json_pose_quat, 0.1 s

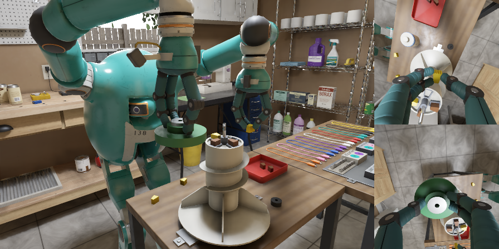R 625 -167 332, -1 0 -100, -100 0 1, 39, tips 0 -29 144, 12 26 146, -12 29 146. L 550 107 261, -1 0 -100, 95 31 -1, 11, tips 0 15 145, 12 -13 147, -12 -12 146. Base. Camera 993 -393 459, -80 53 -29, 56 83 -3
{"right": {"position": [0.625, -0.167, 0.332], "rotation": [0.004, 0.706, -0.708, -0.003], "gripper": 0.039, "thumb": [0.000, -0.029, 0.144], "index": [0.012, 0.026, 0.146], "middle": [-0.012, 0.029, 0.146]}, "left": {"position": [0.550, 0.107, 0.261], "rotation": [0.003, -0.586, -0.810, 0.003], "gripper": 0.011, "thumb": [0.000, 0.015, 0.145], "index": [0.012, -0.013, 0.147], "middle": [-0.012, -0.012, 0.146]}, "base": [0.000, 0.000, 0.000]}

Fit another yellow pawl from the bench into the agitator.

{"right": {"position": [0.624, -0.167, 0.334], "rotation": [0.003, 0.706, -0.708, -0.003], "gripper": 0.024, "thumb": [0.000, -0.002, 0.135], "index": [0.012, 0.007, 0.139], "middle": [-0.012, 0.004, 0.138]}, "left": {"position": [0.551, 0.061, 0.278], "rotation": [0.003, -0.628, -0.778, 0.003], "gripper": 0.000, "thumb": [0.000, 0.008, 0.143], "index": [0.012, -0.006, 0.144], "middle": [-0.012, -0.007, 0.145]}}
